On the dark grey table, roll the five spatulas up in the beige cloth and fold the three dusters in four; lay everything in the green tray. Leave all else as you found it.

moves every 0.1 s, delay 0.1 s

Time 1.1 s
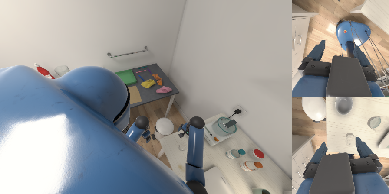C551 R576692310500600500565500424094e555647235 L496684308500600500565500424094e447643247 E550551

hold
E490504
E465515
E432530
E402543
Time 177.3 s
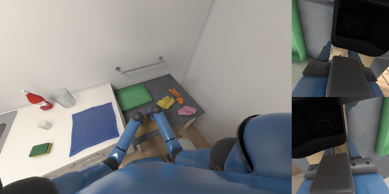C552 R509710354481596520464475590045e548654266 L487710345501596527536525410057e454652255 E490552

R500505501487500495500 L499504501487500495500
R500504501488500495497 L499504501488500495500
R500504500490500496500 L500503500490500496508
R500504498492500497500 L500502500493500497497
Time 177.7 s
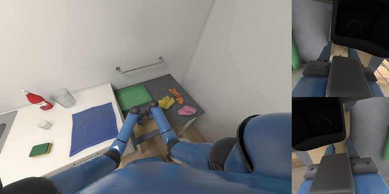C552 R509712355489599501463494593041e543651278 L486712346508599509536505407054e456649264 E490552

R500501499 L500501500497500499500
L500500499
L500499499500500500508
hold
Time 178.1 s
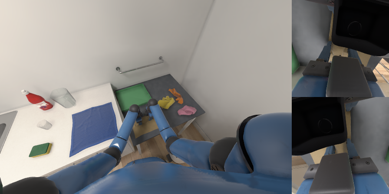C552 R509712354490599496462500593041e542650282 L486712346510599504536500407051e456648267 E490552

L500500500500500500497
hold
hold
R500500500500500500540 L500500500500500500539
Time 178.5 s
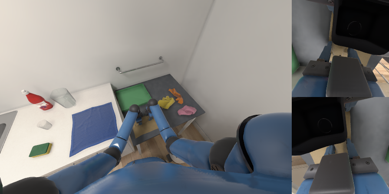C552 R509712354490599496462500593041e542650282 L486712345510599504536500407053e456648267 E490552

R500500501500500500540 L499500501
R499500502500500500540 L499500502
R498500504500500500540 L499499504
R498500505500500500532 L498500505
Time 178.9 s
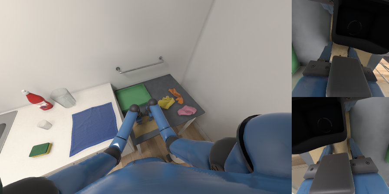C552 R508712355490599496462500593064e542650282 L486712346510599504536500407059e456648268 E490552

R498500505 L497500505
R498499505 L498500505500499500500
R498499505 L498500505
R498500505 L498500505
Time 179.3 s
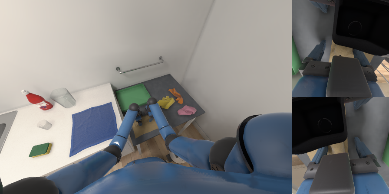C552 R508712357490599496462500593088e541649284 L485712348510599504537500407092e456647270 E490552

R498500505 L498499505
R498499505 L498499505
R499500503 L499500504
R499500502 L499500502
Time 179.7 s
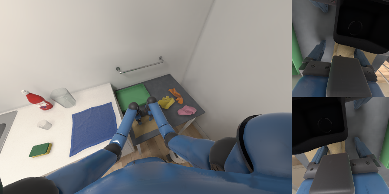C552 R507712360490599496462500593088e540648287 L484712351510599504537500407092e456647272 E490552

L499500501
hold
hold
hold
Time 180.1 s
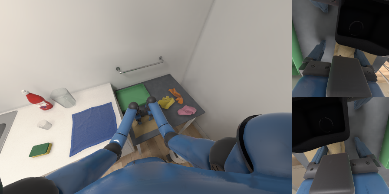C552 R507712360490599496462500593088e540648287 L484712351510599504537500407092e456646272 E490552

R500500500500500500497 L500499500500500500497
L500500500500500500496
hold
hold
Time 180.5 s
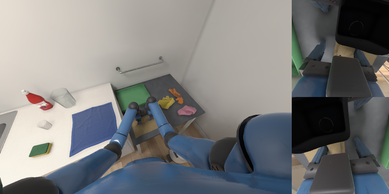C552 R507712360490599496462500593085e540648287 L484712351510599504537500407088e456646272 E490552

R500499500500500500497 L500499500500500500497
hold
R500500500500500500497 L501500500500500500497
R500500500
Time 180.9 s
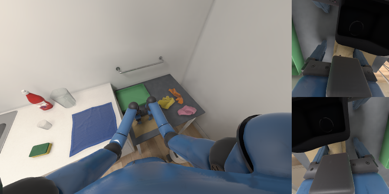C552 R507712360490599496462500593079e540647287 L484712351510599504537500407082e456646272 E490552

R500500500500500500497 L500499499500500500497
hold
R500499500500500500497 L500500500500500500497
hold
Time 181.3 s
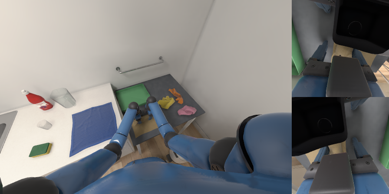C552 R507712360490599496462500593073e540647288 L484712351510599504537500407076e456646272 E490552

R500500500500500500497 L500500500500500500497
hold
R500500500500500500497 L500500500500500500497
hold
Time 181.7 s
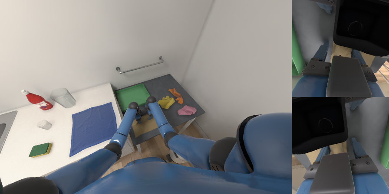C552 R507712360490599496462500593067e540647288 L484712351510599504537500407070e456646272 E490552

R500499500500500500497 L500499500500500500497
hold
R500500500500500500497 L500500500500500500497
hold
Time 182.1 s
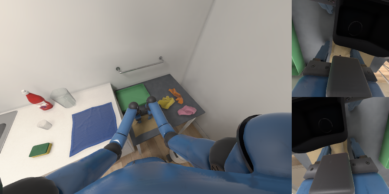C552 R507712360490599496462500593061e540647288 L484712351510599504537500407064e456646273 E490552

R500500500500500500497 L500499500500500500497
hold
R500499500500500500497 L500500500500500500497
hold
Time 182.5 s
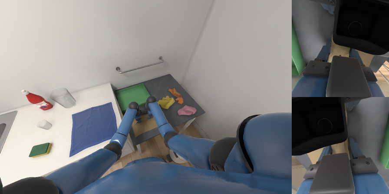C552 R507712360490599496462500593055e540647288 L484712351510599504537500407058e456646273 E490552

R500500499500500500497 L500500499500500500497
hold
R500500500500500500497 L500500500500500500497
hold
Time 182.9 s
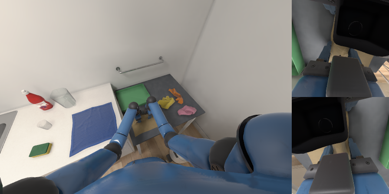C552 R507712360490599496462500593049e540647288 L484712351510599504537500407052e456646272 E490552

R500499500500500500497 L500499500500500500497
hold
R500500500500500500497 L500500500500500500497
hold
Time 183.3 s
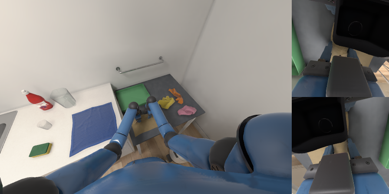C552 R507712360490599496462500593043e540647288 L484712351510599504537500407046e456646273 E490552

R500500500500500500497
hold
hold
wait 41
R500500500501500500497 L500500499500500500497
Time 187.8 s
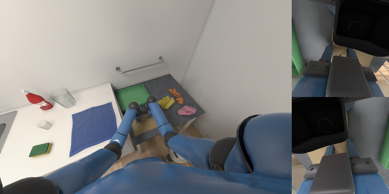C552 R507712360490599496462500593041e540647288 L484712351510599504537500407046e456646273 E490552

R500500500501500500496 L500500499501500500509
R499500500500500500509 L499500500
hold
R500500500500500500497 L500500501500499500497
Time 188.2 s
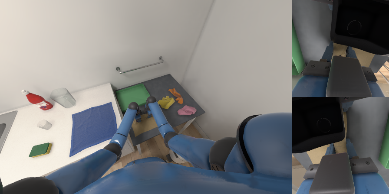C552 R506712360490599496462500593037e540647288 L484712351510599505537501407043e456646272 E490552

R500500501 L500500501
R500500501500500500497
R499499501 L499499501
R499500501500500500497
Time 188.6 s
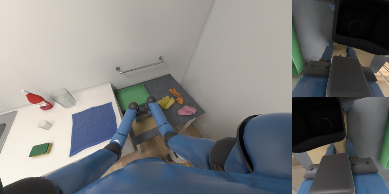C552 R506712361490599496462500593035e540647288 L484712351510599505538501407045e456646272 E490552

L500500501500500500509
R500500501 L500500501
L500500501500500500497
L499500501500500500497
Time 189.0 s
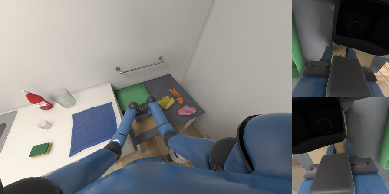C552 R506712361490599496462500593035e539647289 L484712352510599505538501407044e456646273 E490552

hold
L500500500
L500500500500500500497
L500500500500500500497
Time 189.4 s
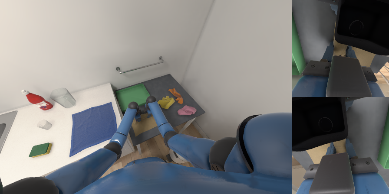C552 R506712361490599496462500593034e539647289 L484713352510599505538501407041e456646273 E490552

hold
hold
L500499499500500500496
hold
L500500500
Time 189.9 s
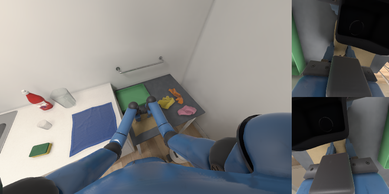C552 R506712361490599496462500593034e539647288 L484712352510599505538501407039e456646273 E490552

hold
R500500500500501500500
L500499500500500501497
L500499500500500501509
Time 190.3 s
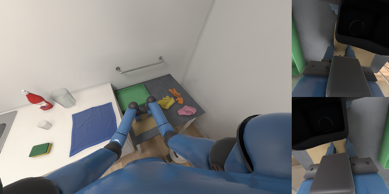C552 R506712361490599497463500593034e539647288 L484713352510599504538500407038e456646273 E490552

R500501499 L501500499500501500497
hold
hold
hold
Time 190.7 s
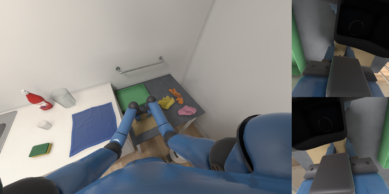C552 R506712361490599497463499593034e540647288 L484713352509599505538501407037e457646273 E490552

hold
hold
hold
hold
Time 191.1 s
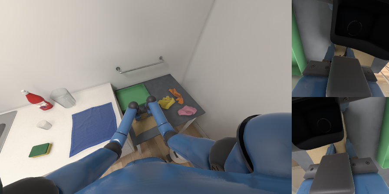C552 R506712362490599497463499593034e540647288 L484713352509599505537501407035e457646272 E490552

hold
hold
hold
hold
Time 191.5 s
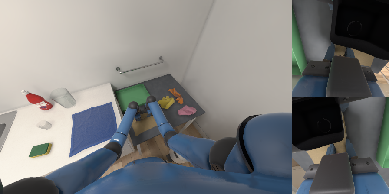C552 R506712362490599498463498593034e540647288 L484712353509599505537501407035e457646273 E490552

hold
hold
hold
hold
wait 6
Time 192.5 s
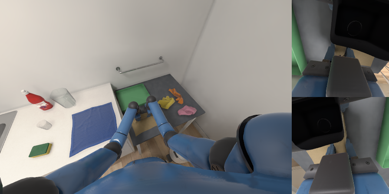C552 R506712362490599498463498593034e540647288 L484712353509599505537501407035e457646273 E490552

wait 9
R502501494501500500500 L502499496501500501500
R502500494504500501500 L502498496504500502500
R503499494506500503500 L502497495507500502500
R503498494508499504500 L502496495510500503500
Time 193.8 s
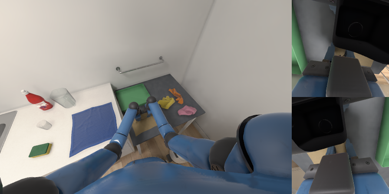C552 R506712362489599501463495593034e540648285 L484712352508599508538504407035e457646271 E490552

R502497495510500504500 L502496496511500504500
R502497496510500504500 L501496497510500505500
R500497499510500504500 L501496499511500505497
R500497500510500504497 L500497500511500504500
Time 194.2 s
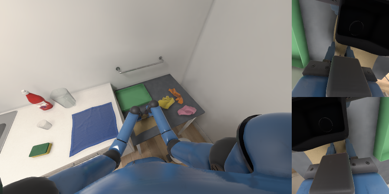C552 R506711361482597515464479591033e544651277 L484711352502597523537520409033e456650264 E490552

R500497500511500504500 L500498500510500504500
R500497499511500504500 L500498499510500504500
R500497498510500504500 L501497498511500504497
R501497498510500504497 L501497498511500504500
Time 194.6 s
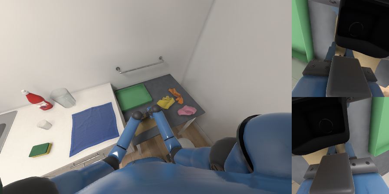C552 R506710360477592531465463586030e547654267 L484710352496592538535537414031e455652256 E490552

R501497499511500505500 L500497499510500504497
R500498499511500505497 L500497499510500504500
R501498499511500504500 L500498499511500504497
R501497498510500504497 L501498499511500504500
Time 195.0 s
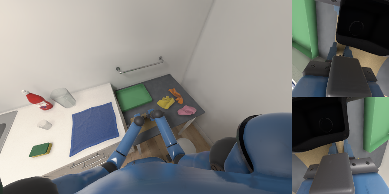C552 R506709360470584545469447579024e550654259 L484708351490585552532552421025e453653250 E490552

R501497498510500504500 L501498498510500505500
R501498499510500504500 L501497498510500504500
R500499499506500503500 L500498499506500502500
R500500499502500501500 L500499500
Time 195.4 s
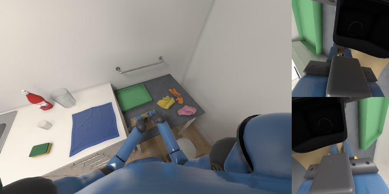C552 R507707359466574557472434570021e553654251 L484707351485574565528566431022e451654245 E490552

R500500500
hold
hold
R500498500 L500498500
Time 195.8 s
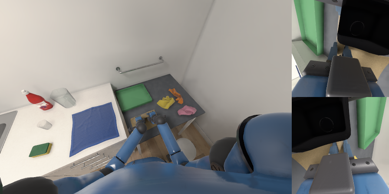C552 R507707359465573559473432568021e554654250 L485707350485573566528567432022e451654244 E490552

R499497501 L499497501
R499496502 L499496502
R499495502 L499495502
R499496503 L499495503
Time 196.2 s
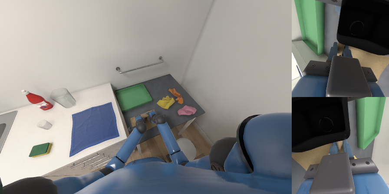C552 R507706360465573558473432568021e553654250 L484706351485573566528567432022e451654245 E490552

R498497504 L498497504
R498498505 L498499505
R498499506 L498499505
R498499506 L498499505
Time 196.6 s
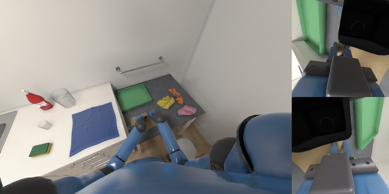C552 R506705361465573558473432568021e553655252 L484705353485573566528567432022e451654246 E490552

R498500505 L498500506
R498500505 L498500506
R498499505 L498499505
R498499504 L498499504
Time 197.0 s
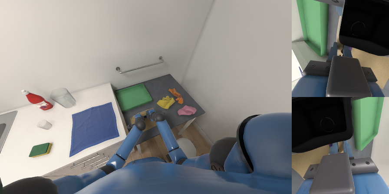C552 R505705364465573558473432568021e552655254 L483705355485573566528567432022e452654247 E490552

R498500503 L499500503
hold
hold
hold
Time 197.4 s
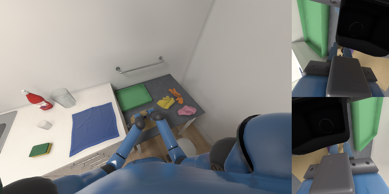C552 R504705365465573558473432568021e551655256 L482705357485573566528567432022e453653248 E490552

hold
hold
hold
R502496497500500500523 L500496497500500500522
R504493494 L501493494
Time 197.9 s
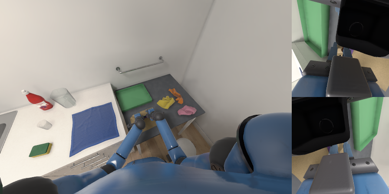C552 R504705365465573558473432568021e551655256 L482705357485573566528567432022e453653248 E490552

R505490491 L502489490
R506487490 L503487487
R507485489 L503486487
R507486489499501500500 L502486488500499500500
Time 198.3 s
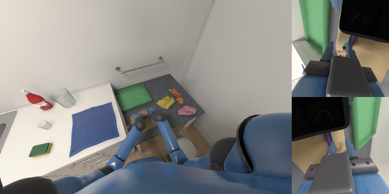C552 R506701362465573558473432568043e553654252 L483700352485573566528567432044e451654245 E490552

R506490491496505501500 L501490489498495496500
R507495493492509502500 L500495491495491493500
R507498495489511502500 L499498492493489491500
R507498496488511502500 L499498492493489491500
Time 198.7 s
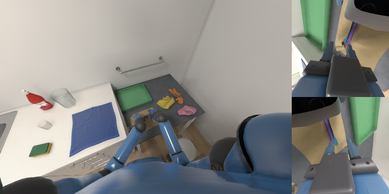C552 R510696358468576556479436574044e554654249 L484696348484576562536563432044e450654243 E490552

R506498495489511502500 L499498492493488491500
R506498494489512502500 L499498491493488491500
R506497494489512502500 L500498491494488491500
R506497494488512502500 L500498491494488491500
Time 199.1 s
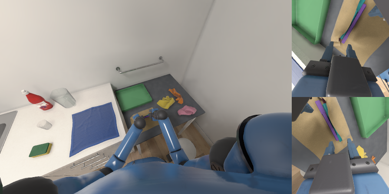C552 R513696355475584547495450587044e553655252 L483695344486585551557549434044e451654245 E490552

R507498494488511502500 L499497491493489490500
R507498495489511502500 L499497492493489490500
R506498494489512502500 L500498492493488491500
R505497494488512502500 L500498491493488491500
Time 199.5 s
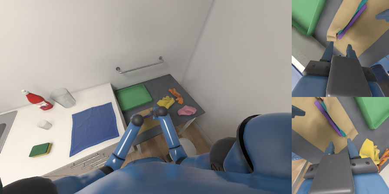C552 R516694353479591536513466593044e551655256 L483694340491591540574534442044e451654247 E490552

R506497494488511502500 L500497491493488491500
R506497494489511502500 L500497492493488491500
R506497494489512501500 L500497492494489491500
R506497493488512501500 L500497491494489491500
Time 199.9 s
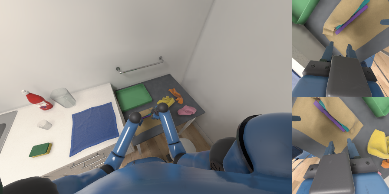C552 R518693350481595523531483594044e550654261 L483693336497596529587517454044e451654248 E490552

R505497494489512502500 L500498491493488491500
R505498494491512501500 L501498491494487493500
R507500494493514499500 L501500491495486496500
R507502493495515498500 L500502489495485499500
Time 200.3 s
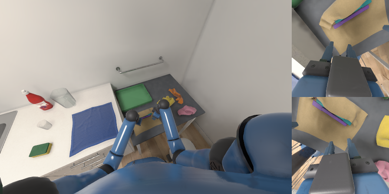C552 R521692347482598511548499588044e549654265 L483692332505598520596501471044e451654248 E490552

R507503493496515497500 L500503489495485500500
R507503493497516496500 L500503489495484500500
R507503493497516496500 L500503490495484499500
R507503493496515497500 L500503490495485499500
